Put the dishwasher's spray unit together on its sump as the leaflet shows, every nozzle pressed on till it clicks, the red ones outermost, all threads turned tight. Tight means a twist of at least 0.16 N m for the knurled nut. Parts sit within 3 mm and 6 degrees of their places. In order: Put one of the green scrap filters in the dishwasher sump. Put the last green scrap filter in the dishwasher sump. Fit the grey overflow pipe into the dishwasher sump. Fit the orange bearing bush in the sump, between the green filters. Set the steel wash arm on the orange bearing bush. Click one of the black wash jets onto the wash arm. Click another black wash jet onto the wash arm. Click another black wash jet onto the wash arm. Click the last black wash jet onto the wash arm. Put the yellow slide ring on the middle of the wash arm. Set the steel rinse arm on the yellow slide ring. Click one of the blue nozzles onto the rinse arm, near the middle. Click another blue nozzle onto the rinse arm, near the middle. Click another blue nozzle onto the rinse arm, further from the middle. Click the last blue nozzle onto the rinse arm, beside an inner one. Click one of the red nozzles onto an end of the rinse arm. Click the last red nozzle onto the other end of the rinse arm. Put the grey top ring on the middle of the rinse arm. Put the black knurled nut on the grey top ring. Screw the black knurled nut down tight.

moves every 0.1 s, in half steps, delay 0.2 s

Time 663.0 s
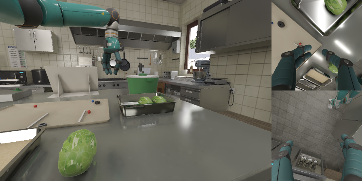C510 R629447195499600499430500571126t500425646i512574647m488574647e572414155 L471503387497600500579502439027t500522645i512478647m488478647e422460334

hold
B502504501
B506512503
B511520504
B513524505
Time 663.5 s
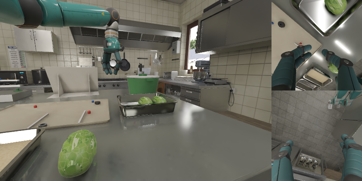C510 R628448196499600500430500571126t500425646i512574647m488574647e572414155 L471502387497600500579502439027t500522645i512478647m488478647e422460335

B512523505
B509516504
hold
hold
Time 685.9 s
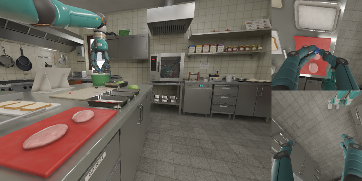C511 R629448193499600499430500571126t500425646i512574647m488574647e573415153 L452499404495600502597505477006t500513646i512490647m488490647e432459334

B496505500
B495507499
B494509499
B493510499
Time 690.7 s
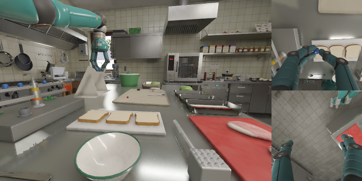C510 R624445195499600499430500571126t500425646i512574647m488574647e570412153 L446496405495600501597505477006t500513646i512490647m488490647e429456335

B475538496
B475537496
B476537496
B476536496
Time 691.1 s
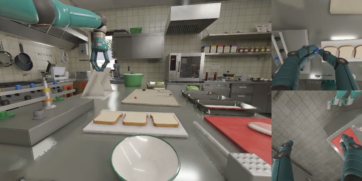C510 R630447195499600499429500571126t500425646i512574647m488574647e574414154 L451498404495600501597505478006t500513646i512490647m488490647e431459334

B477535496
B477534496
B478533497
B479532497
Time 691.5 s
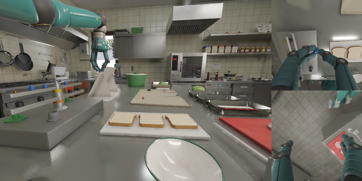C510 R624444195499600499429500571126t500425646i512574647m488574647e570411154 L444495404495600501597505478006t500513646i512490647m488490647e427455334

B479531497
B480530497
B481529497
B481528497
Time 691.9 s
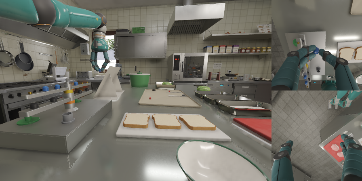C511 R629447198499600499429500571126t500425646i512574647m488574647e573414156 L450498406495600501597505478006t500513646i512490647m488490647e431458337

B482527497
B483526497
B484524497
B485523497
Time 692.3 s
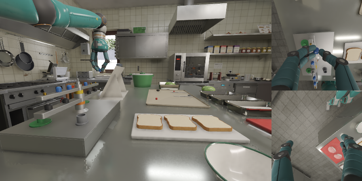C510 R627446194499600499431500572126t500425646i512574647m488574647e572413154 L452497407495600502597505476006t500513646i512490647m488490647e433458337

B486522498
B487520498
B487518498
B488517498
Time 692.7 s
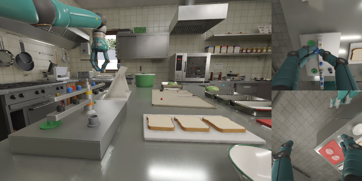C510 R626446198499600499430500571126t500425646i512574647m488574647e571413157 L448497408495600501597505477006t500513646i512490647m488490647e429458338

B490516498
B491514499
B491513499
B492511499
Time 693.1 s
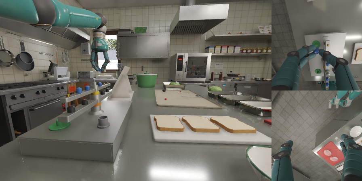C510 R627445198499600499429500571126t500425646i512574647m488574647e572412157 L447496407495600502597505478006t500513646i512490647m488490647e429457337

B494510499
B495508499
B496507499
B496505499
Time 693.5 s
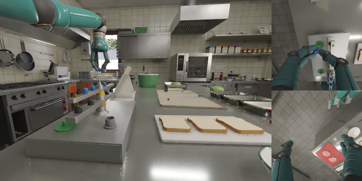C510 R628446193499600499430500572126t500425646i512574647m488574647e572413152 L451497404495600502597505477006t500513646i512490647m488490647e432457334

B497503500
hold
hold
hold
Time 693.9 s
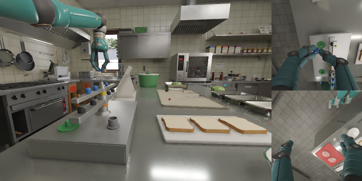C510 R628446198499600499429500571126t500425646i512574647m488574647e572413157 L449497407495600501597505478006t500513646i512490647m488490647e430457338

hold
hold
hold
hold
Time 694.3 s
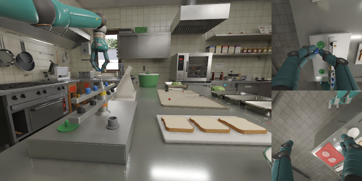C510 R628446198499600499429500571126t500425646i512574647m488574647e571413157 L449497407495600501597505478006t500513646i512490647m488490647e429457338

hold
L512496486502498500500
L526494472502494500500
L540500456504490500500
L550512444504488500500
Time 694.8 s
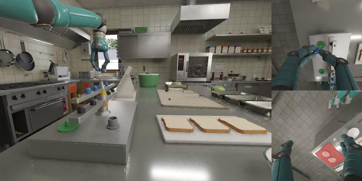C510 R628446198499600499429500571126t500425646i512574647m488574647e571413157 L450497406495600502597505478006t500513646i512490647m488490647e428457337

L554520440504488500500
L550526444504488498500t500494497m500505498
L538528456504492498500t500493497i500506498
L524524472502494498500
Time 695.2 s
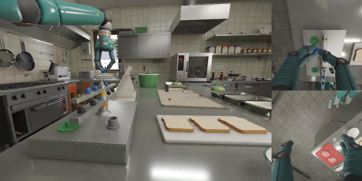C510 R628446198499600499429500571126t500425646i512574647m488574647e571413157 L458498397494600504599506485006t500513646i512490647m488490647e419458335

L512514486m500505498
hold
L502502500
hold
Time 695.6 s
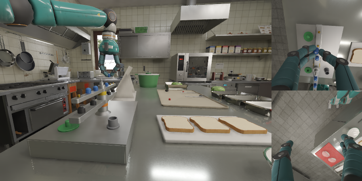C510 R628446198499600499429500571126t500425646i512574647m488574647e571413157 L466504388495600506599506491005t500513645i512490647m488490647e416458334

hold
hold
L500522496512498502500
L502540492522498504500
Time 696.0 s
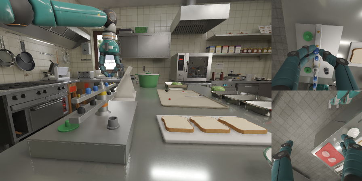C510 R628446198499600499429500571126t500425646i512574647m488574647e571413157 L466504388495600506599505491005t500513645i512490647m488490647e416458334

L502538492516500502500
L502522496506500500500
L502512500
L500508502
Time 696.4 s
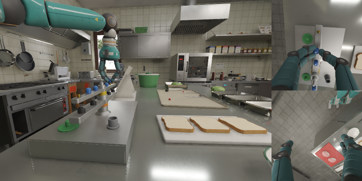C510 R628446198499600499429500571126t500425646i512574647m488574647e571413157 L466511387494598516599508492005t500513645i512490647m488490647e411459332

L500506502
L500506502
L500506504
L500504506
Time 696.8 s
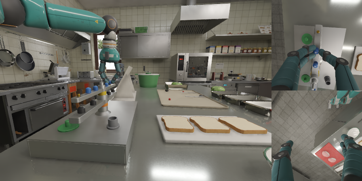C510 R628446198499600499429500571126t500425646i512574647m488574647e571413157 L466512387493598517599508493005t500513645i512490647m488490647e411459332

L502502506
L502502506498500500500
L500502508488500502500
L500502510474500502500
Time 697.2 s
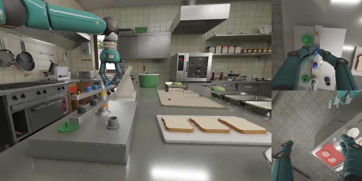C510 R628446198499600499429500571126t500425646i512574647m488574647e571413157 L467513388493598516599508493005t500513645i512490647m488491646e412459333

L502504508468502502500
L502506506470502502500
L500504502480500502500
L500504500
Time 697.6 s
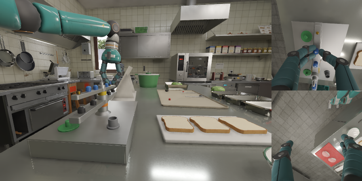C510 R628446198499600499429500571126t500425646i512574647m488574647e571413157 L467513389492600498599508491005t500513645i512490647m488491646e419462336

hold
Li500507497m500504499
Lt500492497i500509496m500505498
L500504500t500487494i500512494m500509496
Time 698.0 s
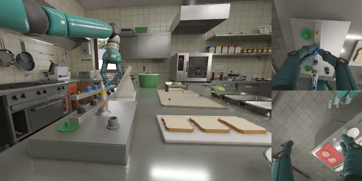C510 R628446198499600499429500571126t500425646i512574647m488574647e571413157 L467513389491599492599508491005t500513645i512490647m488491646e423463337

L500508500t500483492i500515493m500512495
L500512500
L500514500i500514494
L500518500
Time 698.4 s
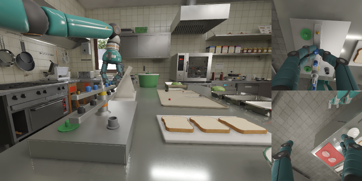C510 R628446198499600499429500571126t500425646i512574647m488574647e571413157 L467514389492599493599508491003t500512645i512491646m488492646e423463337

L500520500
L500522500
L500522500
hold
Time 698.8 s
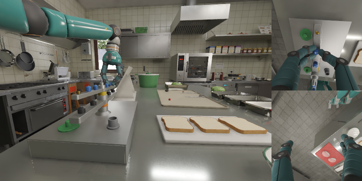C510 R628446198499600499429500571126t500425646i512574647m488574647e571413157 L467515389492599493599508491002t500511644i512491646m488493645e423464338

hold
L498522502
L498526502
hold
hold
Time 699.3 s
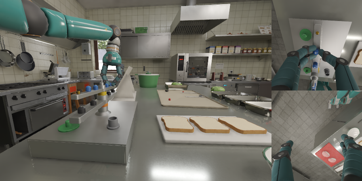C510 R628446198499600499429500571126t500425646i512574647m488574647e571413157 L467515389492599493599508491002t500512644i512491645m488493645e423464338

hold
L500514500504502500500t500486494i500511496m500509496
L500504500508502500500t500488495i500510497m500508497
L498494500506500500500t500489496i500509497m500507498
L498482500t500492497i500507498m500505499
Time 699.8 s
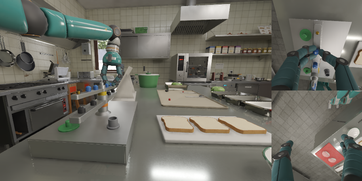C510 R628446198499600499429500571126t500425646i512574647m488574647e572413158 L467515389492600495599508491002t500512644i512491645m488493645e422464338

L498480502
L500484500t500492497
L500492502i500508497
hold
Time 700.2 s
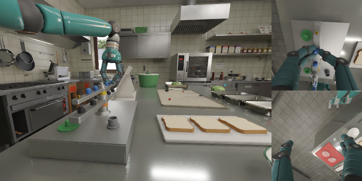C510 R628445198499600499429500571126t500425646i512574647m488574647e571413157 L467513389491600498599508491004t500512645i512490647m488491646e420462336

hold
hold
L502514502
L502526502500502500500
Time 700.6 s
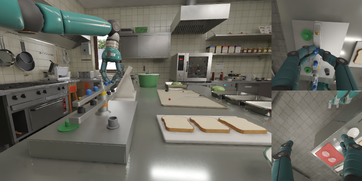C510 R628445198499600499429500571126t500425646i512574647m488574647e571413157 L467512388491600498599508491004t500512645i512490647m488491647e420462336

L502524502
hold
L500498502
L500490502
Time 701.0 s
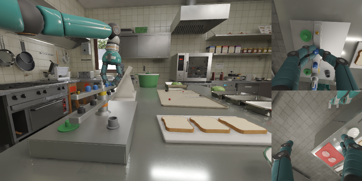C510 R628446198499600499429500571126t500425646i512574647m488574647e571413157 L467515389492600498599508490004t500512645i512490647m488492646e420463337

L500490502
hold
hold
hold
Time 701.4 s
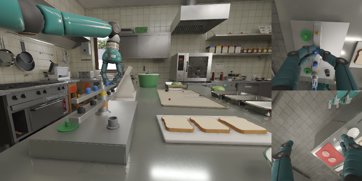C510 R628446198499600499429500571126t500425646i512574647m488574647e571413157 L467513389491600498599508490004t500512645i512490647m488492647e421463337

hold
Lt500496499i500504499m500503499
Lt500499500i500501500m500501500
Lt500501500i500498500m500498500
Lt500503500i500497500m500497500
L500500500t500504499i500496499m500496499
Lt500508500i500491500m500490500
Lt500509500i500490500m500487500
